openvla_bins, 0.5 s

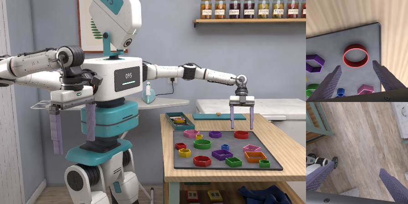R -232 124 978, 1 98 21, -50 18 -85, 128. L 477 133 1749, -6 97 -26, 99 2 -12, 87. Base. Camera 1418, -1 -98 -21

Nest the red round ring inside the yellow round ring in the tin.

128 128 128 128 128 128 255 128 142 131 128 128 128 174 128 128 128
